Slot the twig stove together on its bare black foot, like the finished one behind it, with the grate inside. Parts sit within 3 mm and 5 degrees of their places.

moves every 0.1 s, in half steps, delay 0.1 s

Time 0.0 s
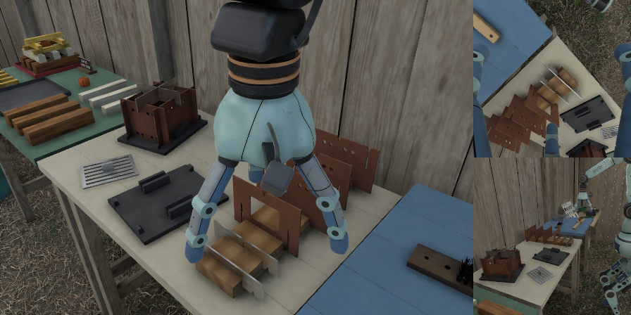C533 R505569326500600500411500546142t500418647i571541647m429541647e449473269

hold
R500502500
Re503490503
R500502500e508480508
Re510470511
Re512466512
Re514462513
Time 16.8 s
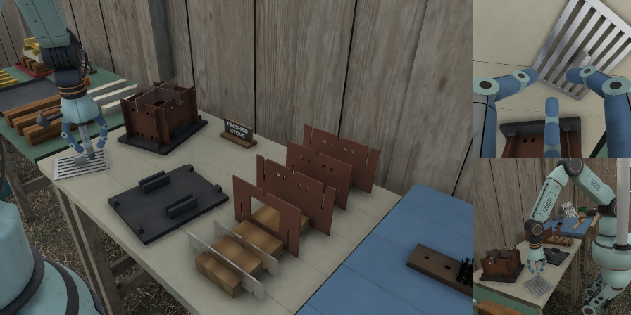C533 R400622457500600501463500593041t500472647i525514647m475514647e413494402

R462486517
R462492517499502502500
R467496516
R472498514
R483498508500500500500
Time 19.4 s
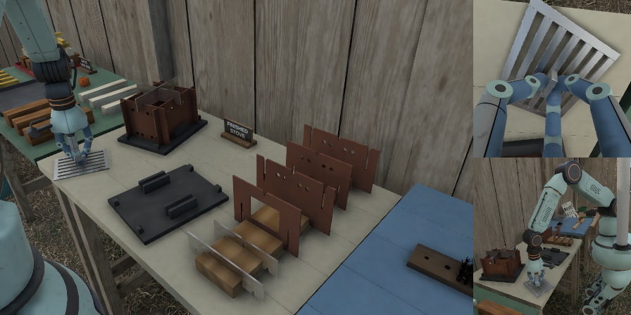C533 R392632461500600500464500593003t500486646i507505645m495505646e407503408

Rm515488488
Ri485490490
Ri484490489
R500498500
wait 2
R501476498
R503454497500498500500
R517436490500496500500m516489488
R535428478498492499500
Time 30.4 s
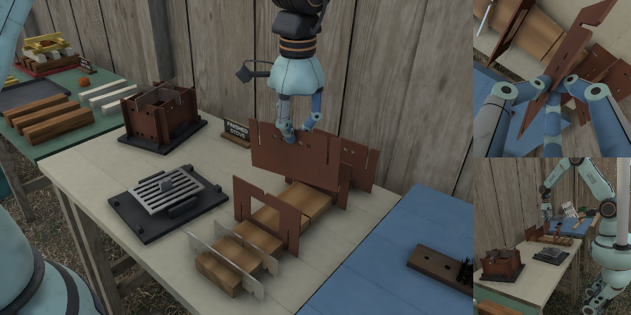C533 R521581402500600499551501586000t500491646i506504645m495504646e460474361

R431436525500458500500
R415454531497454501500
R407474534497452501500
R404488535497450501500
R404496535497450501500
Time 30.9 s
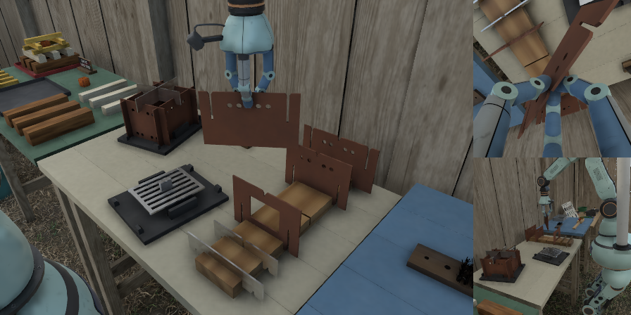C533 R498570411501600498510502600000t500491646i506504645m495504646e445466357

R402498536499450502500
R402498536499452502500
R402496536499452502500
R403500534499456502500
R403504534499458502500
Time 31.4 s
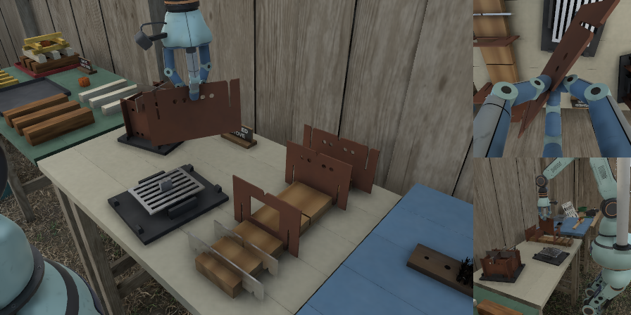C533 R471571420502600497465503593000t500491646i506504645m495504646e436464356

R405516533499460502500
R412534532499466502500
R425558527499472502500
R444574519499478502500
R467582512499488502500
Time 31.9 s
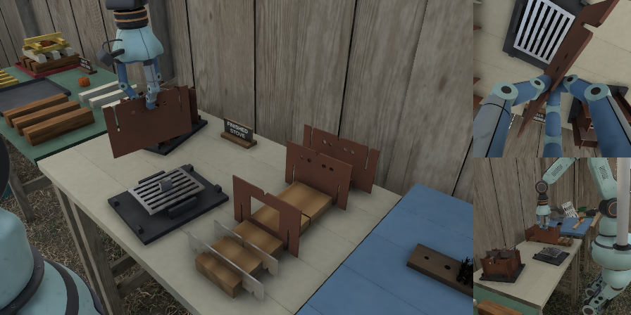C533 R451581428503600497439505579000t500491646i506504645m495504646e433465362

R482580505
R493562501502500501500
R497542501
R500520500
R501504498
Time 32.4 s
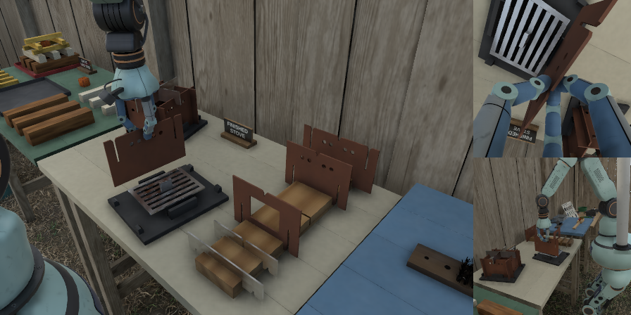C533 R447599429503600497436504577000t500491646i506504645m495504646e435472375

hold
hold
R498502499
R498508499498502499500
R498512499
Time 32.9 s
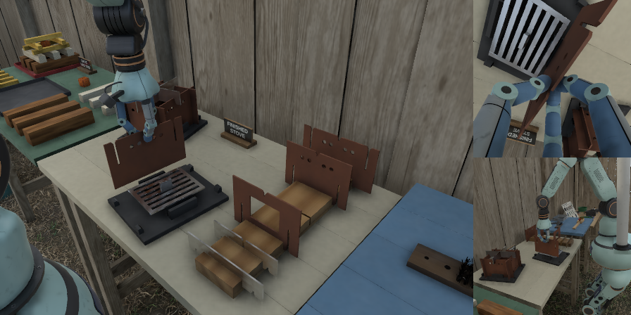C533 R447600429503600496437504578000t500491646i506504645m495504646e435472376

R500514500
R500512500
R501512498
R501514498
R501518498
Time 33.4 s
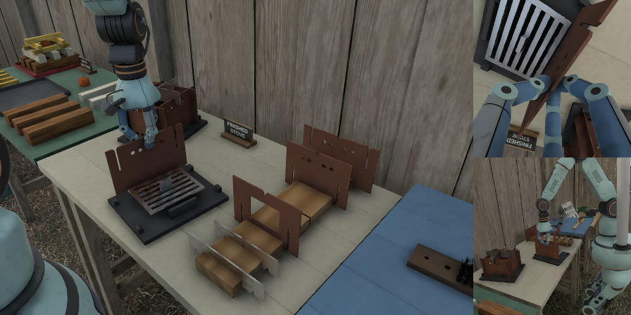C533 R447604429503600496437505578000t500491646i506504645m495504646e435474379

R501516498
R500514500
R500512500
R498510499
hold
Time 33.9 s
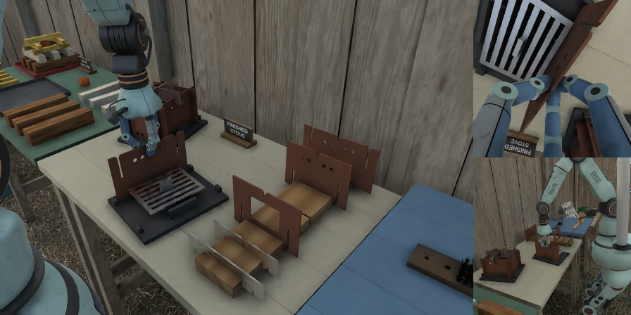C533 R447609429503600496437505578000t500491646i506504645m495504646e436476382

R500498500
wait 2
R500500500t500512494i488493492m513491491
R500498500t500504498i496497497m504497497
Rt500499500i501501500m499501500
R500494500t500497500i503502500m497502500
R500480500t500495499i505502500m495502500
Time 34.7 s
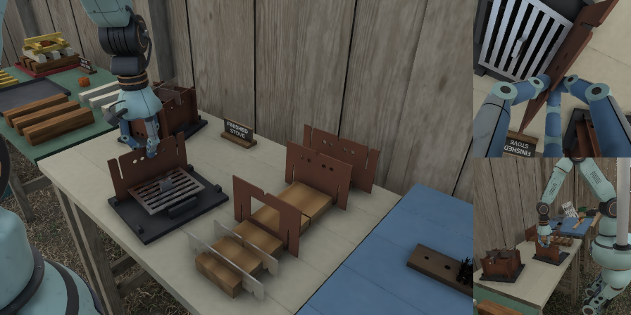C533 R447608429503600496437505578004t500488647i507506645m494506646e436476381

R500466500t500484499i514507501m485508501
R506454501500502500500t500484500i515508501m483508501
R517448501500506500500
R543456501500514500500t500496500
R570468504500522500500i503501500
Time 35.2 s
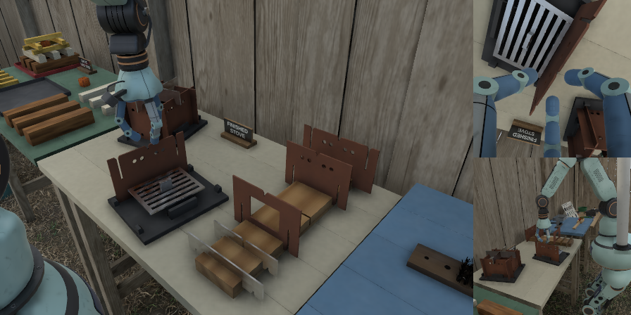C533 R452597429503600496442505581039t500472647i523514646m477514647e436471374

R593480507501534498500
R605490504501542498500
R610496504503548499500
R611500504503552499500
R611500504503556499500
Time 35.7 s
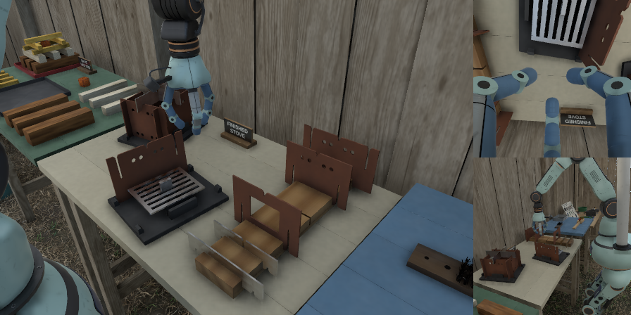C533 R480593430501600497479503598040t500472646i524514646m476514647e447475375

R611500506503558499500
R611502506501558498500
R611502504501558498500
R610500504503556499500
R611500504503554499500
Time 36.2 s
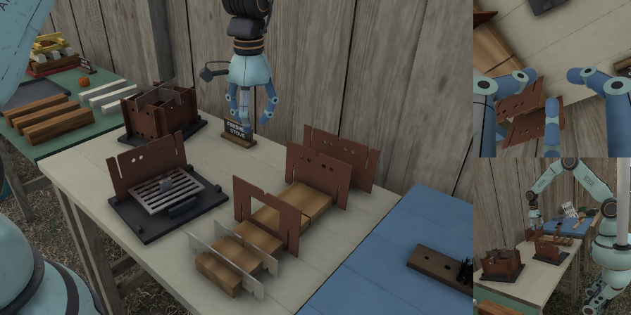C533 R508593431500600498529502596040t500472646i524514646m476514647e459482378

R609502505503548499500
R609502505501544498500
R610502504501536498500
R607504505503528497500
R598510505501516498500
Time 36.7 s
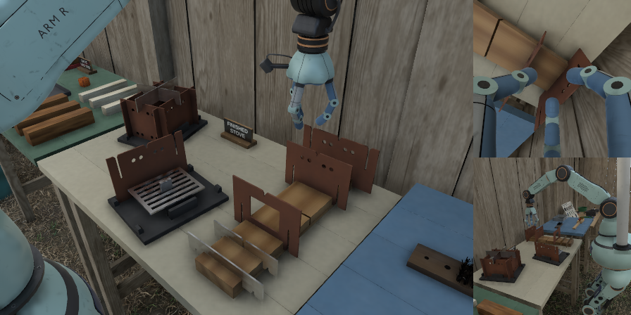C533 R541594433499600500567501574040t500472646i524514646m476514647e479502381

R585514504501506498500
R559518504
R536518502
R516512503
R504504502
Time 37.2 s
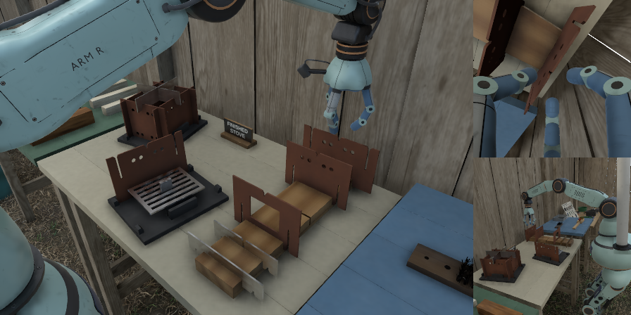C533 R556598433500600500569500573040t500472646i524514646m476514647e488517382

hold
R500500500
R500502500t500505500i496498500m505497500
R500516500
R502530501t500505500
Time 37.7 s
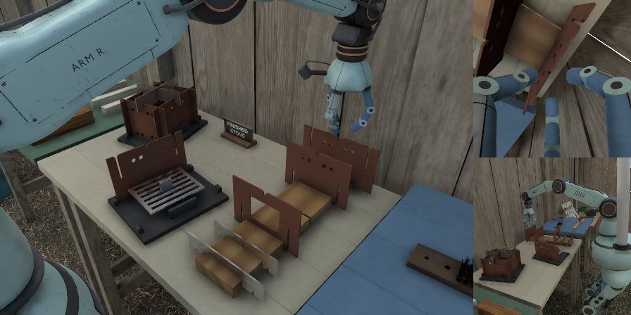C533 R556599433500600500569500573034t500475646i522513646m479513647e488518383

R502538501t500505500i496498500m505497500
R499536497t500505500i496498500m505497500
R497532497t500505500m505497500
R497524497t500505500i496498500m505497500
Rt500505500i496498500m505497500
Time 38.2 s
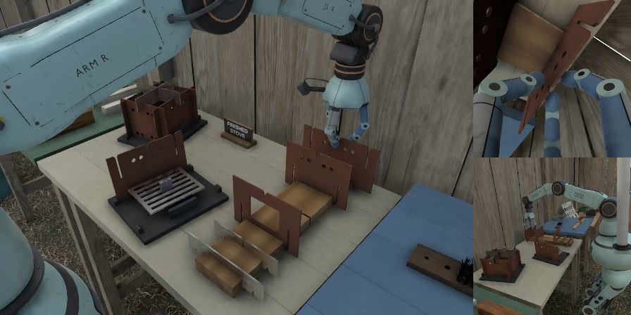C533 R555608433500600500569500573020t500483646i517510646m485509647e489521383

R500502500t500505500i496498500m505497499
Rt500505500i496497500m505497499
Rt500505500i496497500m505497500
Rt500505500i496497500
Rt500499500i496498500m504497500
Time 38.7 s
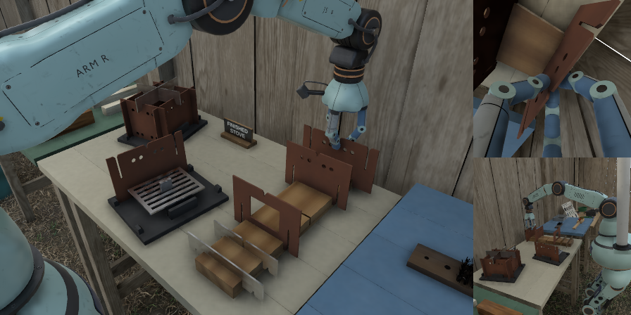C533 R555609433500600500569500573008t500489647i512507647m491506647e489521383

Rt500499499i496498500m501499499
Rt500499499i495497500
Ri495497500
Ri495497500
Rt500506497i494496495m507495496
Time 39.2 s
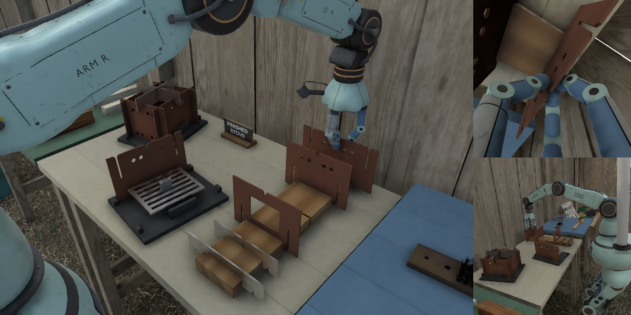C533 R555609433500600500569500573004t500487647i506504648m492505647e489521383

Rt500512494i488492490m514491491
R500498500t500516492i483489486m519489487
R500486500t500514492i483490487
R500474500
R500466500
R500460500500498500500t500513493
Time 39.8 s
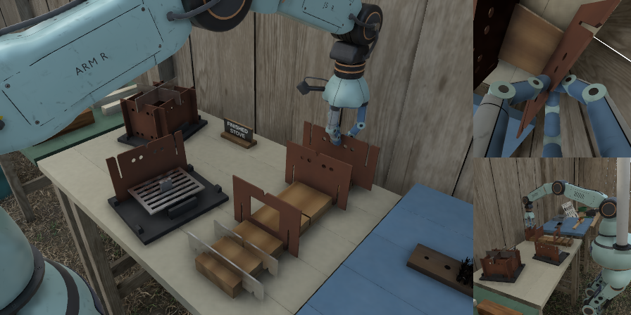C533 R555605433500600500569500573000t500490646i505503646m494504645e489519383

R500448500498494499500
R498434499498490499500
R492418499500482500500
R485406496500476500500
R467406490497470501500
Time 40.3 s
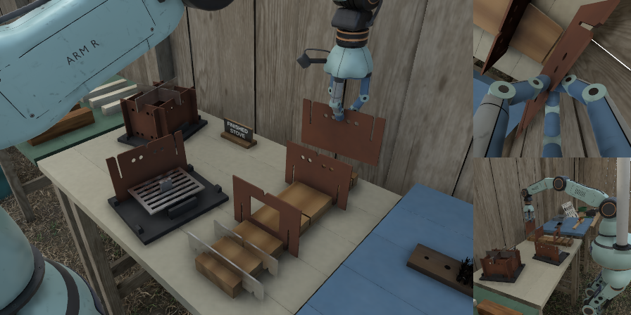C533 R554586433501600500558500581000t500489646i505503646m494503645e485510381

R450416485497466501500
R431434479499462502500
R413452474499460502500
R405472472497458501500
R402486471497456501500
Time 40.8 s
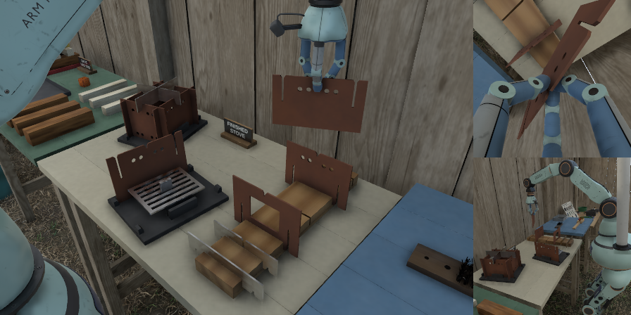C533 R534571427501600499525501597000t500489646i505503646m494503645e470486373

R402494471497456501500
R402496471497454501500
R402496471497454501500
R401496473497456501500
R402496471499458502500
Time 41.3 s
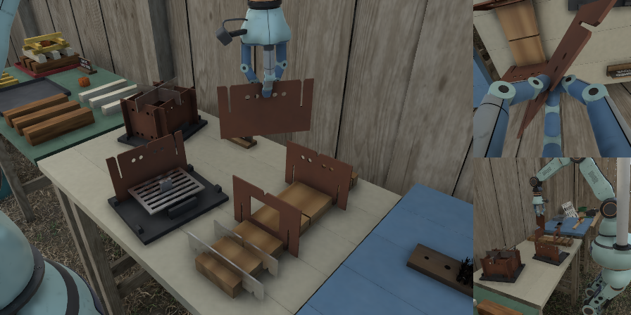C533 R507571419502600498482503598000t500489646i505503646m495504645e452471364

R402496471499458502500
R402498471497460501500
R402504471497462503500
R405516472497466503500
R413532475499470502500
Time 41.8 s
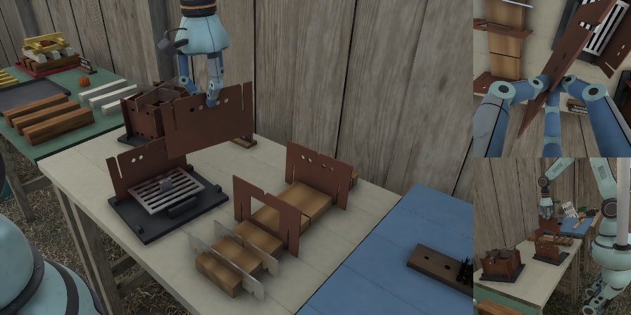C533 R480573411503600497447504585000t500489646i505503646m495503645e437463353

R426556479499476502500
R444574483499484502500
R465580489499492502500
R483576495
R493562497500500500500
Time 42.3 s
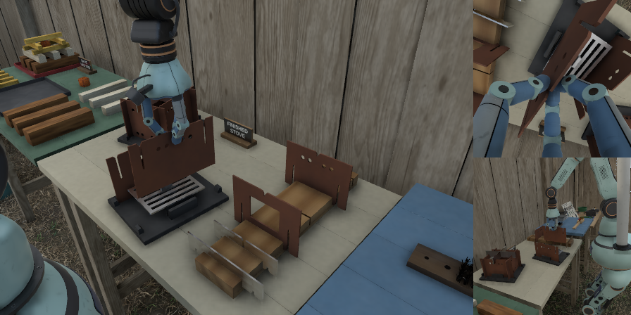C533 R466593407502600497436504577000t500489646i505503646m495503645e438465359

R498542499
R500518500
R501502498
hold
hold
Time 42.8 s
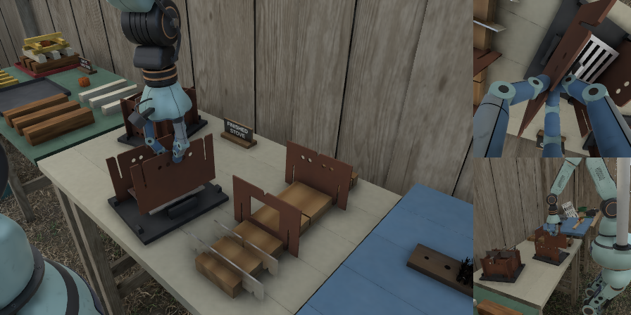C533 R466599407502600497436504577000t500489646i505503646m495503645e440467363

R496500500495502496500
R492502503492504492500
R495504502
R498506499
R500510500
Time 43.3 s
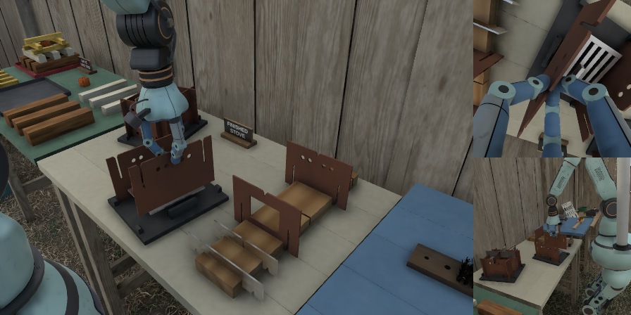C533 R465600407506600494438509578000t500489646i505503646m495503645e440468365

R500512500
R499512502
R497512501
R497514501
R497516501
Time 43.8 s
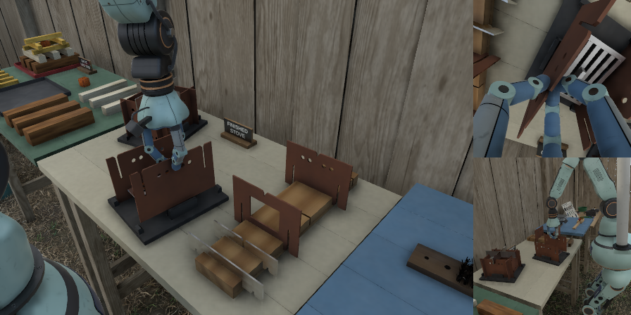C533 R465604407506600494438509578000t500489646i505503646m495503645e442470368

R497518501
R499516502
R500512500
R499508497
R497504497
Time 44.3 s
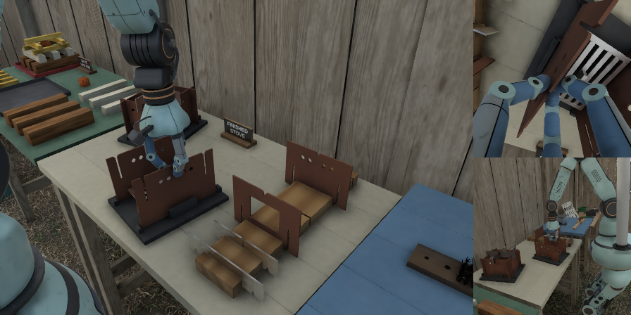C533 R465609407506600494438509578000t500489646i505503645m494503645e443472372

hold
R500498500
hold
R500500500t500510495i487493492m513492492
Rt500504498i496497497m505497497
R500498500t500499500i501501500m499501500
R498496499t500497500i503501500m497502500
R498492499t500495500i505502500m495502500
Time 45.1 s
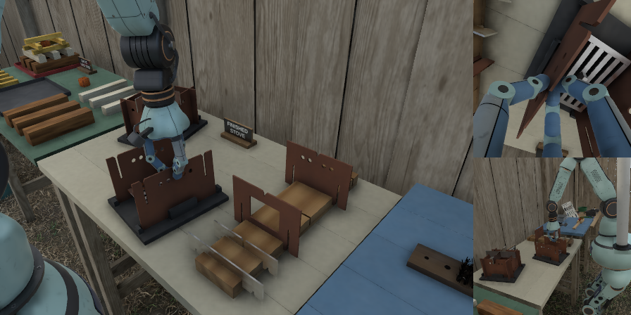C533 R465609407506600494438509578001t500488646i505504646m494504646e443472372

R500480500t500483499i516509500m484508500
R502468501t500484500i517510501m484509501
R506454501500504500500t500490500
R517448501500510500500i507504501
R543456506500522500500
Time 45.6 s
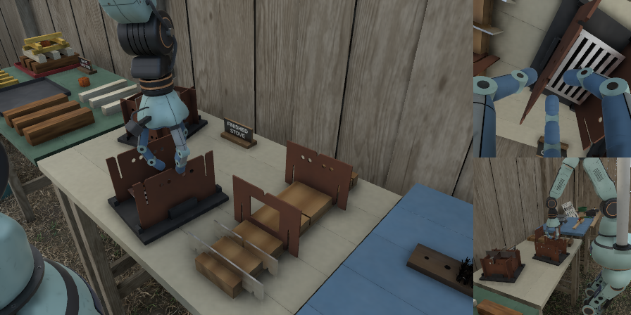C533 R465602407506600494439509579037t500471646i522513646m478513646e441469367

R570468510502534501500
R590480515503548499500m499500500
R597488513503560499500
R597496511504564500500
R593500512504564500500
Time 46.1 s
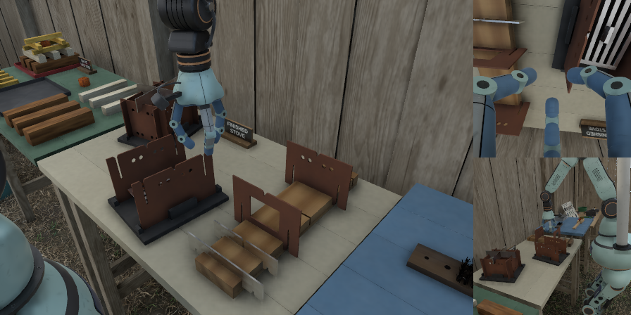C533 R487593410502600494478506597041t500471646i524514647m476514647e449471366

R588500512505566498500
R588500512505566498500
R591500511503564497500
R595502512503562499500
R603502514504560500500
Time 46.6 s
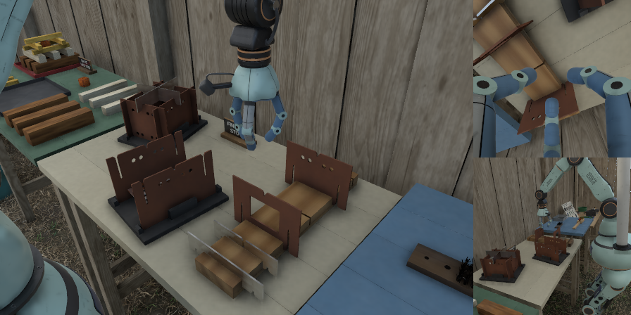C533 R509593413500600497534503594041t500471646i524514647m475514647e460477369

R605504515505552498500
R598510514503536497500
R585514510501518498500
R560518508501506498500
R537520505
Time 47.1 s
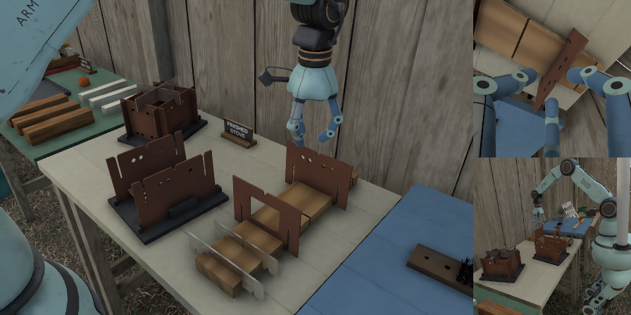C533 R538596417499600499569501573041t500471646i524514647m475514647e477493373

R516514503
hold
hold
hold
R498516499t500504500i495497500m504498500
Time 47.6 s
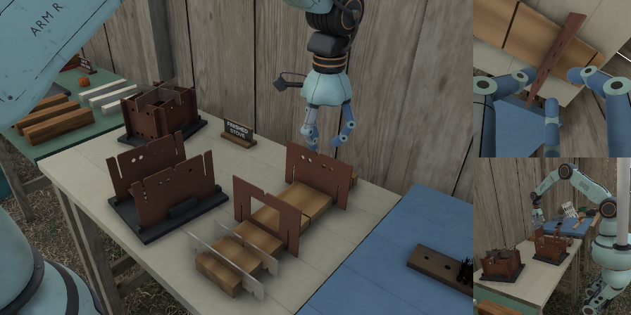C533 R541598417500600500569500573041t500471646i524514647m475514647e479495374

R498534499
R500540500t500504500m504498500
R498538499t500504500i495497500m504498500
R496532498t500504500i495497500m504498500
R496522498t500504500i495497500m504498500
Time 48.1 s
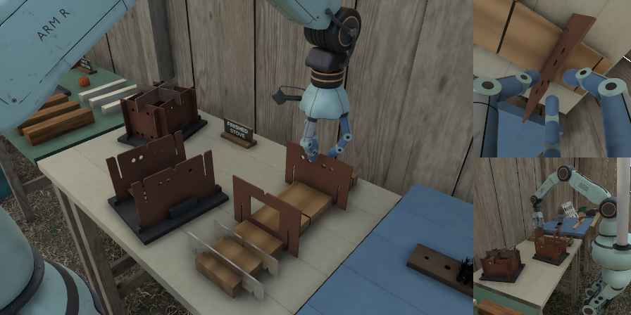C533 R541607417500600500569500573029t500477646i518511647m480511647e481499375

R498512499t500504500i495497500m504498500
Rt500504500i495497500m504497500
Rt500504500i495497499m504497500
Rt500504500i495497499m505497500
Rt500504501i495497500m505498500
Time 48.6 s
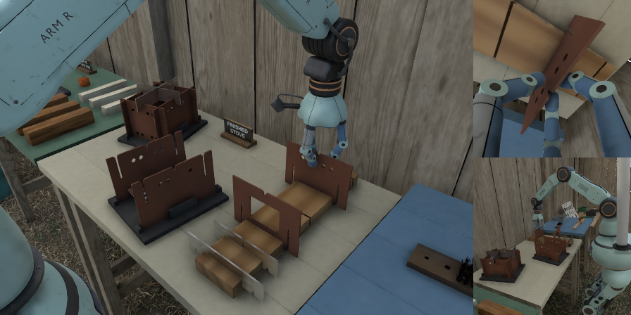C533 R540609417500600500569500573016t500483646i512507647m485508647e481499376

Rt500504500m505498500
Rt500505500i496497500m505497500
Rt500506500i495497500m505497500
Rt500501500m505497500
Rt500503498i496497497m504498497
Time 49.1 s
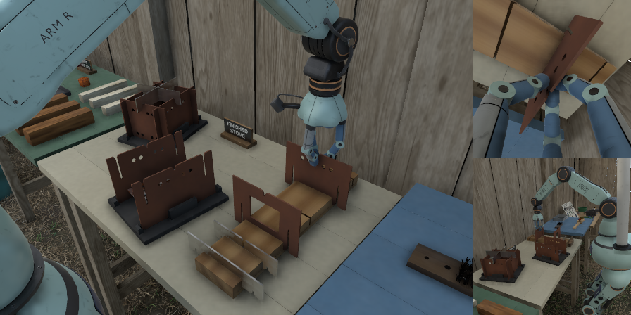C533 R540609417500600500569500573003t500488648i507504648m492505648e481499376

R501502498t500509495i489493492m511493493
Rt500515492i483490487m517490488
R500500500t500516491i482489486m518489487
Ri481489486
R500492500t500515492
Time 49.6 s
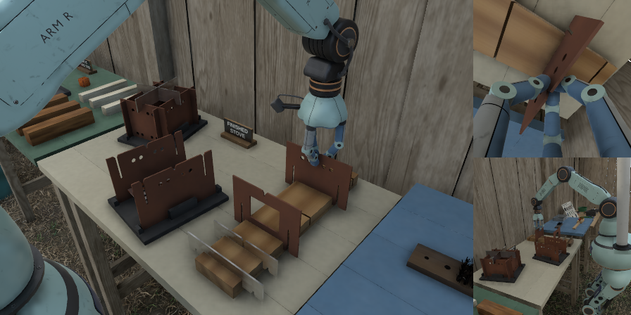C533 R540609417500600500569500573000t500490646i505503646m494503646e481499376

R500480500
R500468500
R500464500
R500452500
R500438500
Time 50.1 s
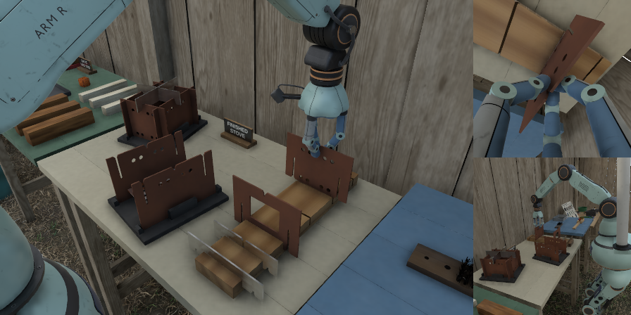C533 R540601417500600500569500573000t500490646i505503646m494503646e479495374

R495422502500502500500
R483410504499504502500
R466406507499506502500
R446416509499506502500
R425434513497504501500
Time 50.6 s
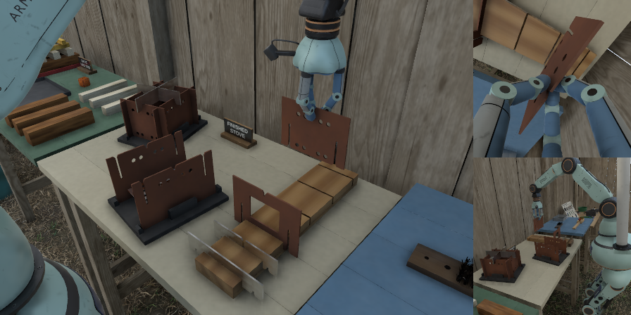C533 R535581418500600500571500570000t500490646i505503646m494503646e472487371

R410456516497506501500
R402476516498506504500
R397488517498506504500
R396496519499506502500
R396498519499506502500
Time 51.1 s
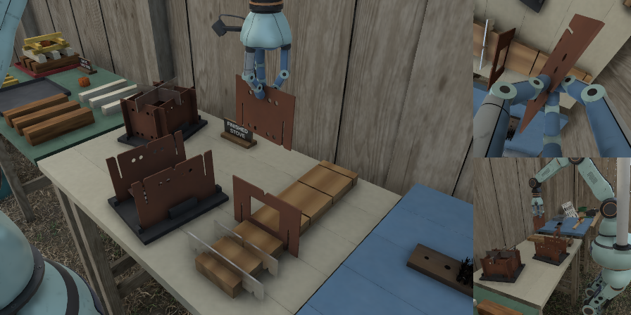C533 R506573423499600498575502566000t500490646i505503646m494503646e454473367

R394498518498504504500
R396498519498504504500
R401502518
R409508515
R425512511
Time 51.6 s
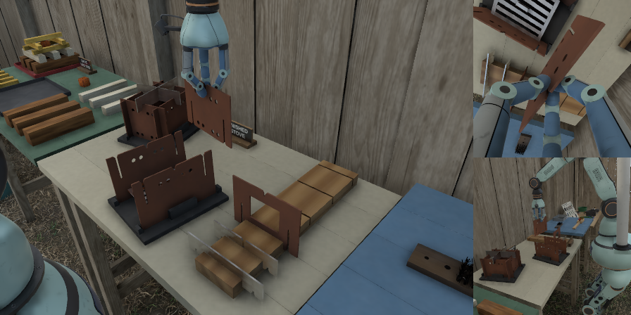C533 R478574428498600497577503564000t500490646i505503646m494503646e442468365

R451516507
R474516504
hold
hold
R500498500
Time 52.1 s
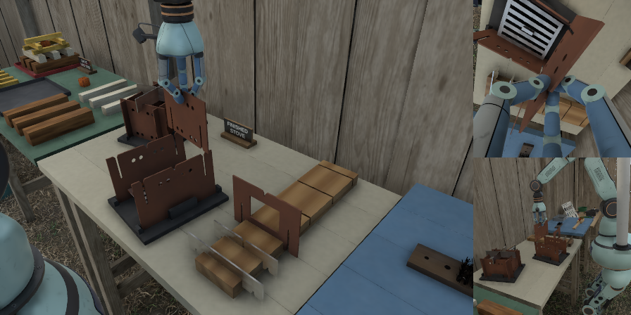C533 R471577429497600497577504564000t500490646i505503646m494503646e440468366

hold
R499500502
R498506506501498498500
R498514506
R497516503
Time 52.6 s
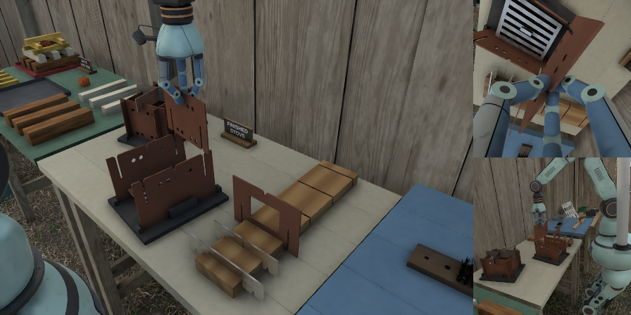C533 R471579430498600498576503564000t500490646i505503646m494503646e441468366

R498520499
R500526500
R500532500
R500534500501500498500
R500534500
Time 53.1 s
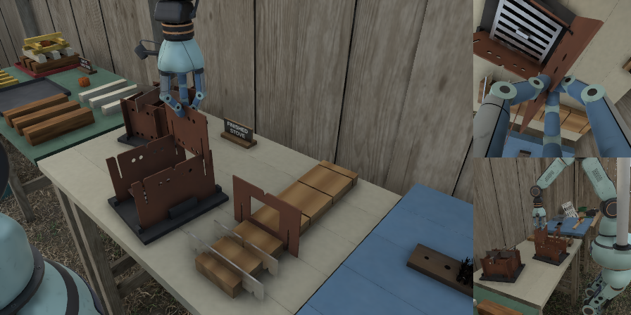C533 R471587430498600498576503564000t500490646i505503646m494503646e442471371

R498534499
R501532498
R501526498
R500522500
R500522500
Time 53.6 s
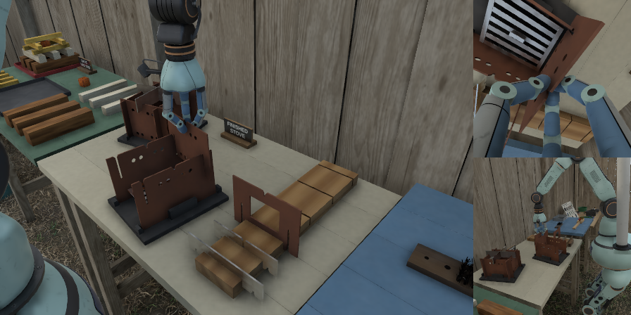C533 R471596430499600498576502564000t500490646i505503646m494503646e445474375

R501526498
R502528496
R502530496
R501530498
R500526500
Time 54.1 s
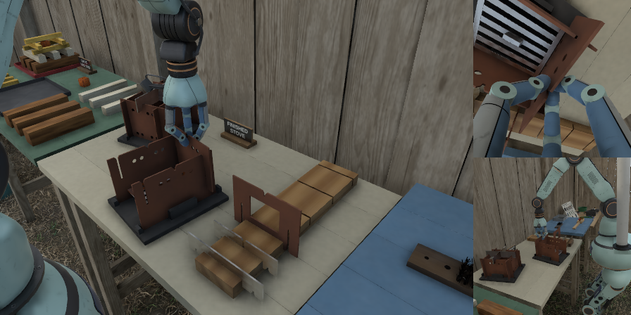C533 R471605430499600498576502564000t500490646i505503646m494503646e447478379

R500520500
R500516500
R498510499
R498506499
R500500500
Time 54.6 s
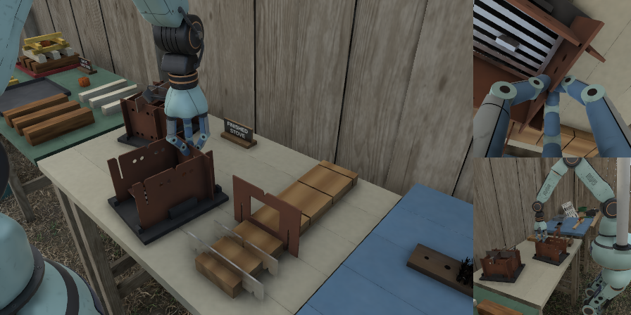C533 R471609430499600498576502564000t500490646i505503646m494503646e448480381

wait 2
R500500500t500511494i486491490m514492491
Rt500504498i495497497m505497497
R500498500t500499500i501501500m499501500
R500494500t500497500i503502500m497502500
R500482500t500495500i504502500m496502500
R500466500t500483499i516508500m485508500
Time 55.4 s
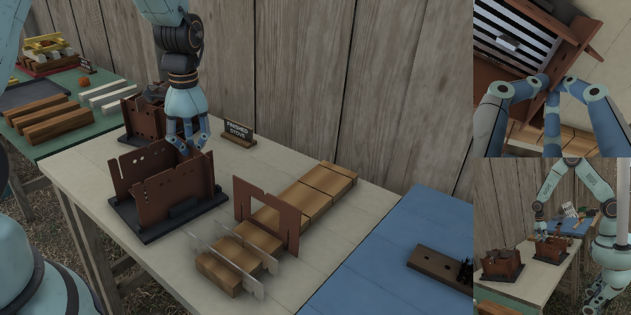C533 R471607430499600498576502564006t500486647i508505647m492505646e448479380

R504454495t500484500i517509500m484509500
R509450489t500490500
R526456470500498500500
R545468450500496500500
R561480435500494500500
